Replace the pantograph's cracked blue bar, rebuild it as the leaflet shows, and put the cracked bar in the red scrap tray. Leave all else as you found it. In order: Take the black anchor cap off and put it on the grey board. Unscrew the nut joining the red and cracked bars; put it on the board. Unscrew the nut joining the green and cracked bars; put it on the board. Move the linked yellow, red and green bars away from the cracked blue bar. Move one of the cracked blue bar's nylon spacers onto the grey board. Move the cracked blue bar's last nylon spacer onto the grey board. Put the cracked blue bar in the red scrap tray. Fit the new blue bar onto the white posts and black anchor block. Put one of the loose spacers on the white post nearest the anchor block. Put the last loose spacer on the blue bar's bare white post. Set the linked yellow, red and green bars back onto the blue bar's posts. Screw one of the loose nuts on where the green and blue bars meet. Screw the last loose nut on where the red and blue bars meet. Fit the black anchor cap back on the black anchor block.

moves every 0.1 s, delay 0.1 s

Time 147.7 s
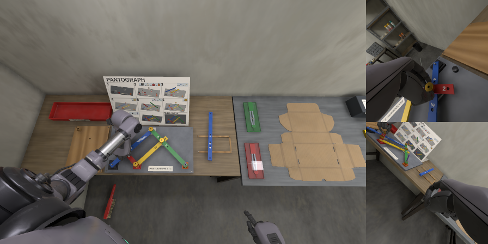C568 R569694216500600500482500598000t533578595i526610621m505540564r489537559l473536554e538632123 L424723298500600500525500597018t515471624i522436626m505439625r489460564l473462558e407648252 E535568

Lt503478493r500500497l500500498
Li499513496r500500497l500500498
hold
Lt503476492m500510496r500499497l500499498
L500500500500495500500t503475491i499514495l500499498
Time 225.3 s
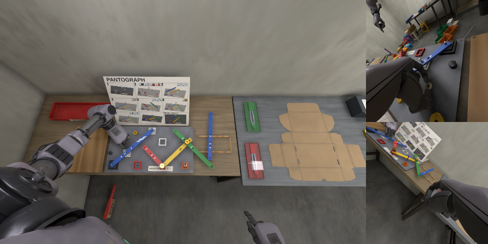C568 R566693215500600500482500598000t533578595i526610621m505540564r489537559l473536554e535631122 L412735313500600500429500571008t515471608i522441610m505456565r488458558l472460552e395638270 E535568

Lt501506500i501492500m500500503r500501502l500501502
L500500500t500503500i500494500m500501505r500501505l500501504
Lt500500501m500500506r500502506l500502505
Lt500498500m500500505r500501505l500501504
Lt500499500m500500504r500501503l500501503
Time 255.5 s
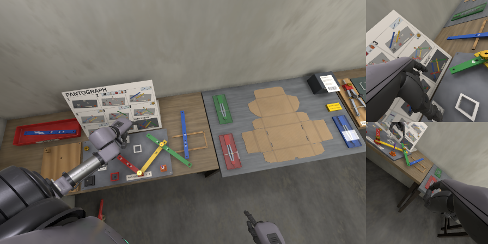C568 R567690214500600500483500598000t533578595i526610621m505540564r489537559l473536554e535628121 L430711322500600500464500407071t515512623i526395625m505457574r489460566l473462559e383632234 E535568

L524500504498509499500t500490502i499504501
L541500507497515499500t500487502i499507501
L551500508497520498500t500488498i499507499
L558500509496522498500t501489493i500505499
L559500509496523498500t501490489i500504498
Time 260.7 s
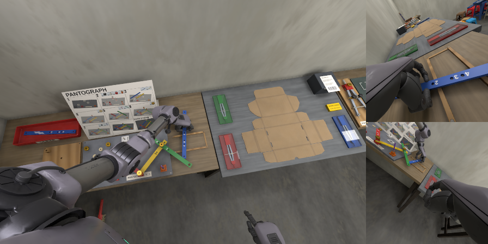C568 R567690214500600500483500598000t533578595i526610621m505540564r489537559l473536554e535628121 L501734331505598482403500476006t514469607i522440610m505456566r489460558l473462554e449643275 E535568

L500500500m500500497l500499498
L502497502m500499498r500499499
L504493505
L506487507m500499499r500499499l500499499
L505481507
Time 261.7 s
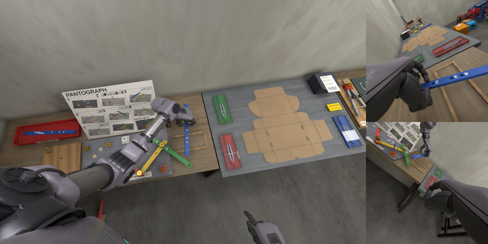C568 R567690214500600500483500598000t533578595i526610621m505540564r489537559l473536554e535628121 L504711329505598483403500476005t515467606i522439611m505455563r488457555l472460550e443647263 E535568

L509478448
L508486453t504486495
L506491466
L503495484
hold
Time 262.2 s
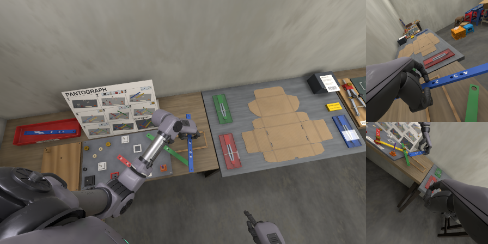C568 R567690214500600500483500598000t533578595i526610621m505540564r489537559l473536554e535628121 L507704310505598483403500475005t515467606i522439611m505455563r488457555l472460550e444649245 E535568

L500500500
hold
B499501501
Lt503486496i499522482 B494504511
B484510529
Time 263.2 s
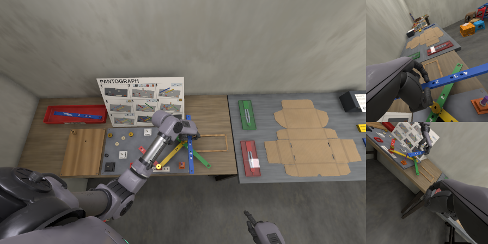C568 R567692216500600500481500598000t533578595i526610621m505540564r489537559l473536554e538630122 L506706310505598482404500474005t516468607i522440611m505455563r488457555l472460550e447652244 E535568

hold
hold
hold
hold
Lt502487496i498522480
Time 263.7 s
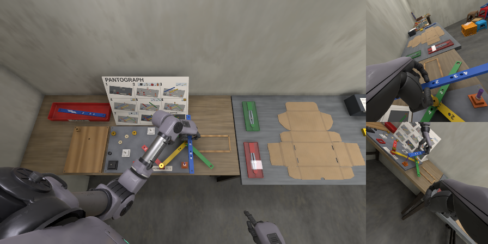C568 R569694216500600500482500598000t533578595i526610621m505540564r489537559l473536554e538632123 L508708311505598482403500475005t516468607i522440611m505455563r488457555l472460550e446654244 E535568

hold
hold
L497490500500501500500
L492481500500502500500
L481482500500506501500
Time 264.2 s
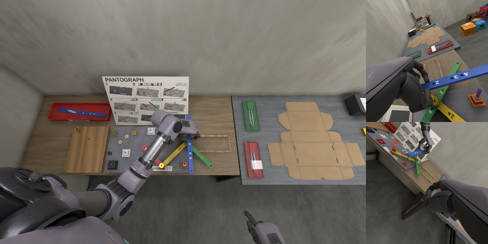C568 R569694216500600500482500598000t533578595i526610621m505540564r489537559l473536554e538632123 L507704311505598483403500476007t515469608i522440610m505455563r488457555l472460550e445654244 E535568

L468490499500510502500
L454497500500515502500t503484495
L445501500499518502500
L441503500499519501500
L439502499498520501500
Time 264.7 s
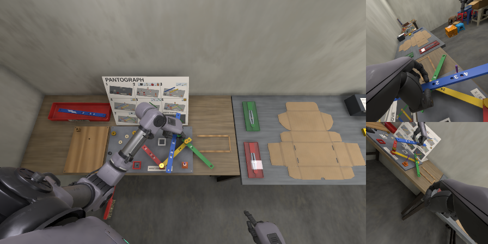C568 R569694216500600500482500598000t533578595i526610621m505540564r489537559l473536554e538632123 L487702310498598482400497498007t515470608i522440610m505455563r488457555l472460550e429653250 E535568

L440501499498519500500
L439501500498519499500
L440500500498519498500
L439501499498519498500
L443507499498518497500
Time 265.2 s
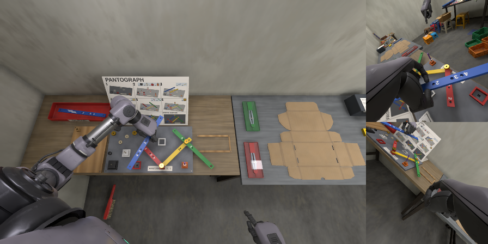C568 R569694216500600500482500598000t533578595i526610621m505540564r489537559l473536554e538632123 L452702310492598482407499536008t515470609i522441610m505455563r488457555l472460550e392638264 E535568

L449517499498516497500
L460531500498513498500
L473541500499509498500
L488539499
L496530499500502500500
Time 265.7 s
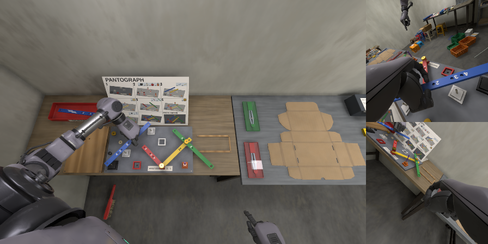C568 R569694216500600500482500598000t533578595i526610621m505540564r489537559l473536554e538632123 L434716309493598481415504553008t515470609i522441609m505455563r488457555l472460550e390636267 E535568

L500516500
L500507500
hold
hold
hold
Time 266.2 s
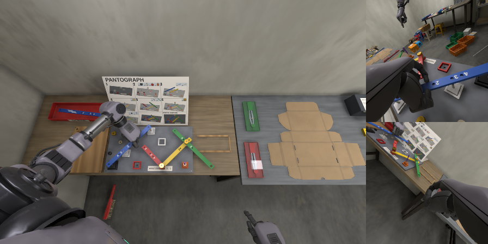C568 R569694216500600500482500598000t533578595i526610621m505540564r489537559l473536554e538632123 L434722309493598481416504554008t515470609i522441609m505455563r488457555l472460550e396640267 E535568

hold
hold
L501503501497501498500
L501506501494501496500t504482493i499520483
L502507502492501495500
L501506501493502495500
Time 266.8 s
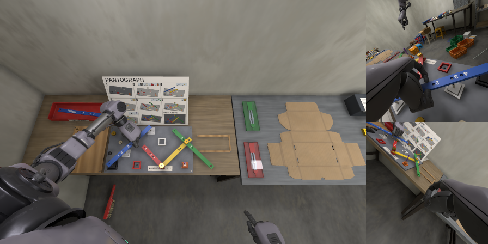C568 R569694216500600500482500598000t533578595i526610621m505540564r489537559l473536554e538632123 L434724309496597476417510554008t515470609i522441609m505455563r488457555l472460550e399641269 E535568

L501504500495501496500
L501502500
L500501500499500500500
L500500500
hold
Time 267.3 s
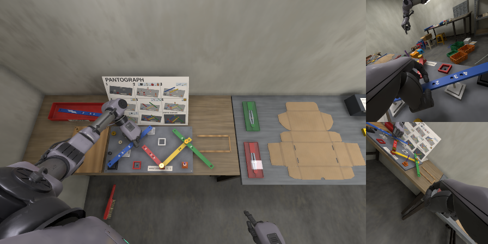C568 R569694216500600500482500598000t533578595i526610621m505540564r489537559l473536554e538632123 L434725309500595470418517554008t515470609i522441609m505455563r488457555l472460550e404641273 E535568

hold
hold
L500500500500501500500
L500500499500502500500
hold
L500500500500501500500
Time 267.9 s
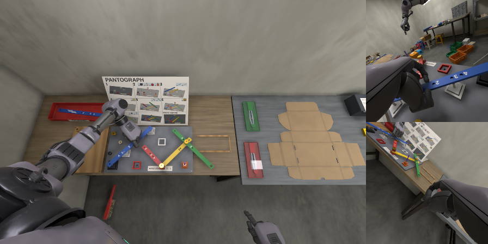C568 R569694216500600500482500598000t533578595i526610621m505540564r489537559l473536554e538632123 L434725309499595470419517556008t515470609i522441609m505455563r488457555l472460550e405642273 E535568

hold
L500500500
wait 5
L500501500
L500502501499500499500
L500503501
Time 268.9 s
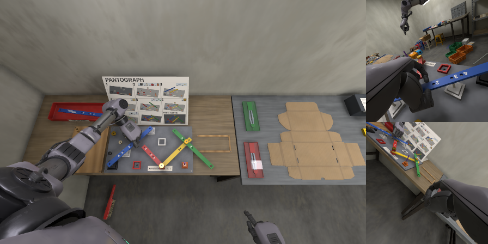C568 R569694216500600500482500598000t533578595i526610621m505540564r489537559l473536554e538632123 L434725309499595470419517556008t515470609i522441609m505455563r488457555l472460550e405642273 E535568

L500504501
L500505499
L500505499
L500505500
L500506501
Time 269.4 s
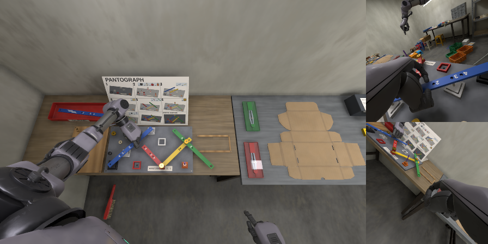C568 R569694216500600500482500598000t533578595i526610621m505540564r489537559l473536554e538632123 L434728309500595469419518556008t515470609i522441609m505455563r488457555l472460550e408642275 E535568

L500506501
L500506500
L500506500
L500506500
L500506500
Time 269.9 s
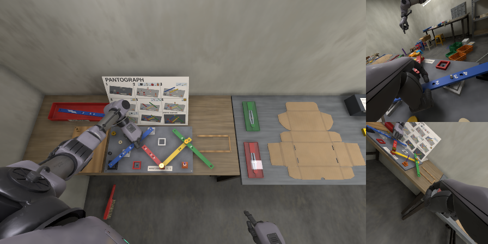C568 R569694216500600500482500598000t533578595i526610621m505540564r489537559l473536554e538632123 L434731309500595469419518556008t515470609i522441609m505455563r488457555l472460550e411643277 E535568

L500505500
L500504500
hold
hold
hold
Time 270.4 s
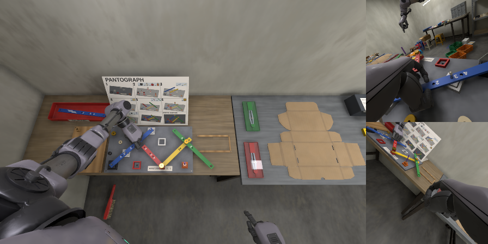C568 R569694216500600500482500598000t533578595i526610621m505540564r489537559l473536554e538632123 L434733309500595469419518556008t515470608i522441609m505455563r488457555l472460550e413643278 E535568

Lt502486495i499516488
Lt501495499i500506497
Lt500501500i500499500
hold
Lt500501500i500499500
Lt500501500i500499500
Lt500503500i500497500
Lt500508500i501491500m500501503r500501503l500501503
Lt500509501i501490500m500501507r500501505l500501504
Lt500505500m500502507r500501506l500501504
Lt500500499m500500506r500501505l500501505
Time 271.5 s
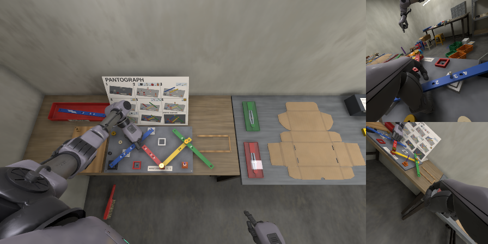C568 R569694216500600500482500598000t533578595i526610621m505540564r489537559l473536554e538632123 L434733309500595469419518556020t515479609i523431610m505456566r488458558l473461553e413643278 E535568

Lt500498499m500500505r500501505l500501504
L500499500r500501504l500501504
L500492500
L499484500t500499500i500502500
L498476501
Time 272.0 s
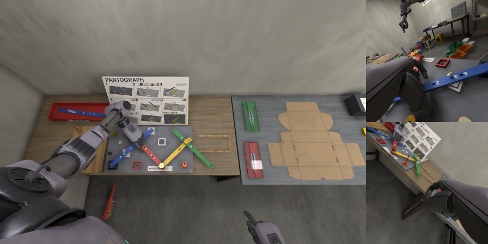C568 R569694216500600500482500598000t533578595i526610621m505540564r489537559l473536554e538632123 L435732309500595469419518556021t515479608i523428610m505457574r489460565l473462559e412643277 E535568

L497473501501500500500t501492498i500508497m500500498r500500499l500500499
L491477502503502499500t500498500i500502500m500500501r500500501l500500501
L482486503507503499500t501496500i500505499m500500499r500501500l500500499
L470494506512506498500t501491498i499509497m500500497r500500497l500500498
L460500507517508498500t500501501i500498501m500500501r500500501l500500501
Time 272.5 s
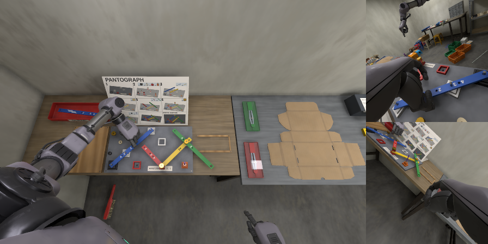C568 R569694216500600500482500598000t533578595i526610621m505540564r489537559l473536554e538632123 L431721310500597475421515559014t516474608i523434609m505457574r489460566l473462559e398639272 E535568

L460505507516508498500m500500502r500500501l500500501
L467509506514506499500
L482514504508504499500
L491517502504502500500
L498513500502501500500
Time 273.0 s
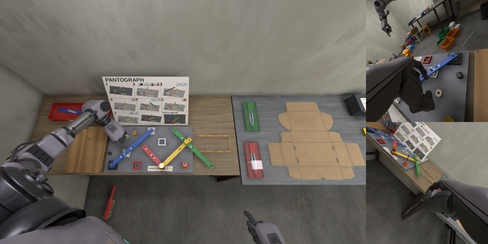C568 R569694216500600500482500598000t533578595i526610621m505540564r489537559l473536554e538632123 L414725314500600498429501570016t516475609i523432610m505457574r489460566l473462559e388633269 E535568

L499506500
hold
hold
hold
hold
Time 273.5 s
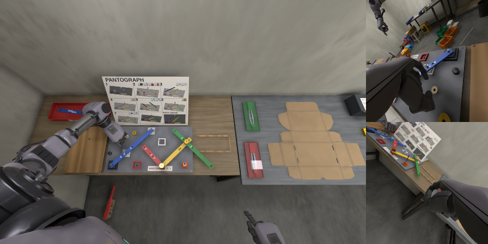C568 R569694216500600500482500598000t533578595i526610621m505540564r489537559l473536554e538632123 L413728314500600500429500570016t516475609i523432610m505457574r489460566l473462559e389634269 E535568

L500500500
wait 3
L500510501
L500519501
L502521500
L501518500t500498500i500502500
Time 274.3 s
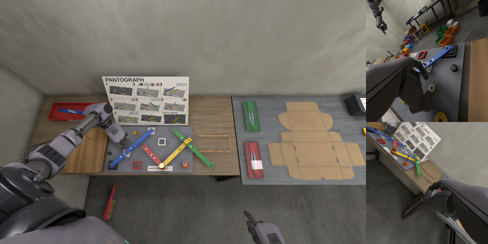C568 R569694216500600500482500598000t533578595i526610621m505540564r489537559l473536554e538632123 L413732314500600500429500570016t516475609i523432610m505457574r489460566l473462559e392636270 E535568

L499511500t500495500i500505500
L500504500
Li500505500
Li500505500
Lt500499500i500505500
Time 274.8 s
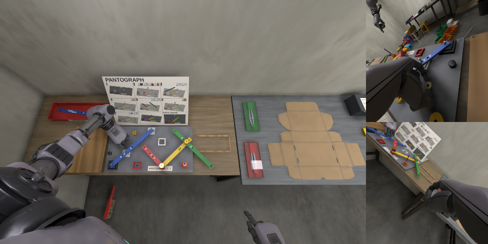C568 R569694216500600500482500598000t533578595i526610621m505540564r489537559l473536554e538632123 L413736314500600500429500570008t516470609i522438610m505457574r489460566l473462559e397639272 E535568

Lt500498500i500505500
Lt500501499i500501499
Lt500498498i500502498m500500499r500500499l500500499
Lt501495497i500504497m500500497r500500497l500500497
Lt501494498i500505498
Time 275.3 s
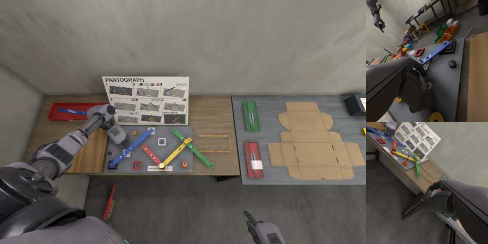C568 R569694216500600500482500598000t533578595i526610621m505540564r489537559l473536554e538632123 L413736314500600500429500570007t515470608i522441609m505457574r489460565l473462559e397639271 E535568

Lt501494499i500506498m500500497r500500497l500500497
Lt501494499m500500497r500500497l500500498
L500500500i500507497m500500497l500500498
L500494500m500500497r500500497l500500498
L500486499m500500497l500499498
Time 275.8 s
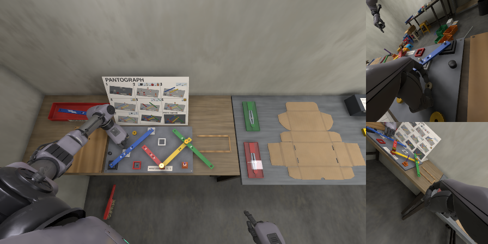C568 R569694216500600500482500598000t533578595i526610621m505540564r489537559l473536554e538632123 L413736314500600500429500570005t516469608i522442610m505457569r489460561l473462555e397638271 E535568

L500474499t501493497m500500497r500499497l500499498
L502468496
L509473487m500500497r500499498l500499498
L516483477
L522492467
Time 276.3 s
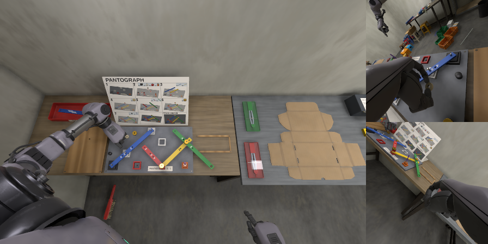C568 R569694216500600500482500598000t533578595i526610621m505540564r489537559l473536554e538632123 L416723311500600500429499571006t515470609i522442610m505456564r488459557l473461552e385632267 E535568

L523498466m500499499r500498499l500499499
L517502475
L510504487
L503503496
L501501499
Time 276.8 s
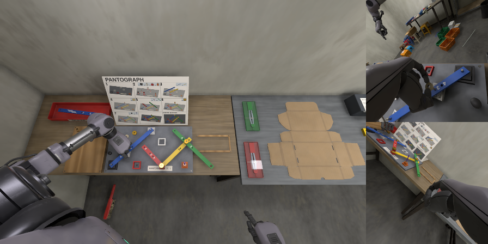C568 R569694216500600500482500598000t533578595i526610621m505540564r489537559l473536554e538632123 L424723299500600500429500570006t515470609i522442610m505456563r488457556l472460550e381632257 E535568

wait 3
L500500500
hold
hold
L500502500
L501504500
L501505499
L501506499
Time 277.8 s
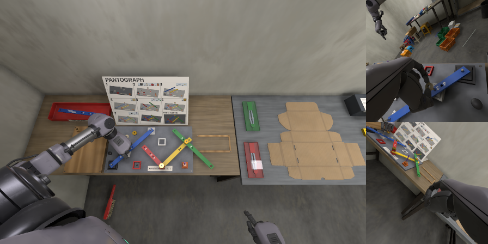C568 R569694216500600500482500598000t533578595i526610621m505540564r489537559l473536554e538632123 L424724299500600500429500570006t515470609i522442610m505456563r488457556l472460550e382633257 E535568

L500506499
L500505500
L500505500
L500500500
hold
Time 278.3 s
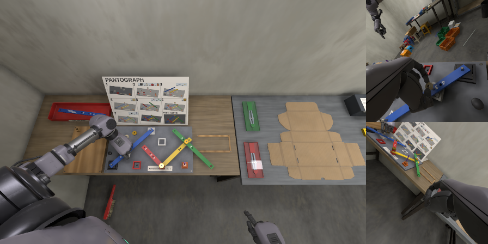C568 R569694216500600500482500598000t533578595i526610621m505540564r489537559l473536554e538632123 L424727299500600500429500570006t515469608i522442610m505456563r488457556l472460550e385635256 E535568

hold
hold
hold
hold
L500499500
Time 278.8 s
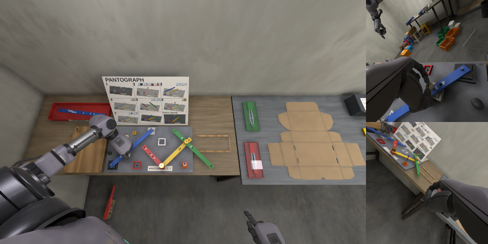C568 R569694216500600500482500598000t533578595i526610621m505540564r489537559l473536554e538632123 L424726299500600500429500570006t515469608i522442610m505456563r488457556l472460550e384634256 E535568

L500494500
L500490500
L499491500
hold
hold
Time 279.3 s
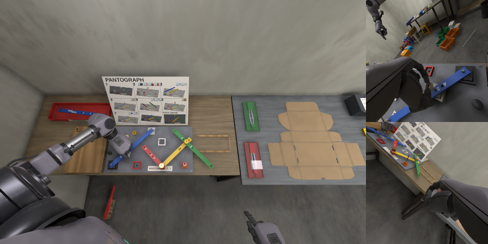C568 R569694216500600500482500598000t533578595i526610621m505540564r489537559l473536554e538632123 L424723298500600500429500570006t515469608i522442610m505456563r488457556l472460550e382632256 E535568

hold
L500499501
hold
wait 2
L500502500
L500504500
